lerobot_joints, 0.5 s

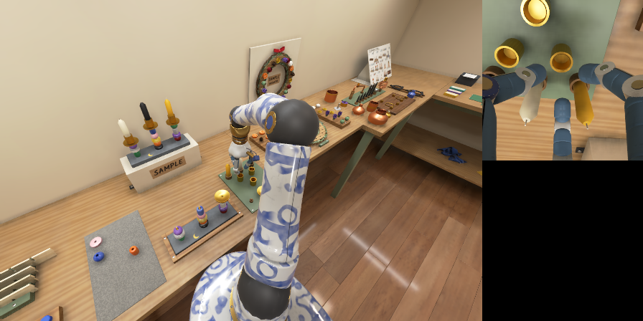R joints 56 30 34 98 -19 58 -81, 467 -238 95, 0 1 -100, 41 91 1, 36, tips 0 -26 146, 22 13 147, -23 13 147. Torso joints 434. Base. Camera 6 102 683, 58 -43 -69, -60 -80 0
{"j1.pos": 55.9, "j2.pos": 30.5, "j3.pos": 33.9, "j4.pos": 97.6, "j5.pos": -19.0, "j6.pos": 57.8, "j7.pos": -81.3, "grip.pos": 26, "thumb_x.pos": 0.0, "thumb_y.pos": -26.3, "thumb_z.pos": 146.3, "index_x.pos": 22.4, "index_y.pos": 13.0, "index_z.pos": 146.7, "middle_x.pos": -22.8, "middle_y.pos": 12.9, "middle_z.pos": 146.6, "t1.pos": 433.9, "forward.pos": 0.0, "left.pos": 0.0, "turn_left.pos": 0.0}

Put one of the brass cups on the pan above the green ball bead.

{"j1.pos": 54.0, "j2.pos": 34.8, "j3.pos": 31.3, "j4.pos": 101.1, "j5.pos": -22.0, "j6.pos": 50.2, "j7.pos": -78.8, "grip.pos": 26, "thumb_x.pos": 0.0, "thumb_y.pos": -26.7, "thumb_z.pos": 146.4, "index_x.pos": 22.8, "index_y.pos": 13.4, "index_z.pos": 146.7, "middle_x.pos": -23.0, "middle_y.pos": 13.2, "middle_z.pos": 146.7, "t1.pos": 434.0, "forward.pos": -0.1, "left.pos": 0.1, "turn_left.pos": 0.0}
